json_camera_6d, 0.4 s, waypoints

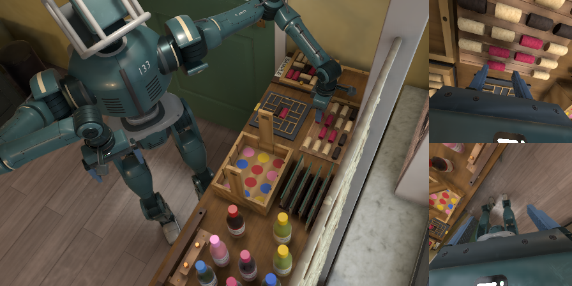R -257 68 1050, 13 55 82, -90 42 -13, 110. L 389 -111 1414, 10 56 82, -48 75 -45, 51. Base. Camera 1221, -13 -55 -82
{"right": {"position": [-0.257, 0.068, 1.050], "rotation": [0.415, 0.724, -0.551, -0.900, 0.416, -0.132], "gripper": 0.110}, "left": {"position": [0.389, -0.111, 1.414], "rotation": [0.871, 0.348, -0.348, -0.481, 0.752, -0.452], "gripper": 0.051}, "base": [0.000, 0.000, 0.000]}

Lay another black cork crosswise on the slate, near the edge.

{"right": {"position": [-0.257, 0.068, 1.050], "rotation": [0.415, 0.724, -0.551, -0.900, 0.415, -0.132], "gripper": 0.110}, "left": {"position": [0.516, -0.078, 1.376], "rotation": [0.872, 0.341, -0.352, -0.473, 0.774, -0.421], "gripper": 0.051}, "base": [0.000, 0.000, 0.000]}
